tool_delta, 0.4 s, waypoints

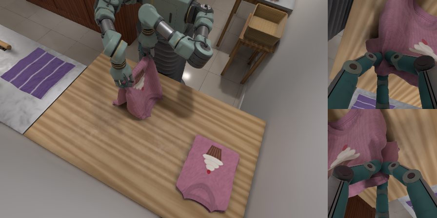R -146 715 489, 0 100 1, -100 0 -2, 4, tips 0 -10 147, 3 3 148, -14 7 145. L -34 716 695, 0 100 0, 52 0 -85, 6, tips 0 12 146, 3 -3 148, -13 -7 145. Base. Camera 1003, 6 89 45, 100 -7 0

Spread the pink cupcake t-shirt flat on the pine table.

R497505453500500507519t500524485i470482473m526485480 L504506453500500506515t500478487i470518472m526514481 B500500500
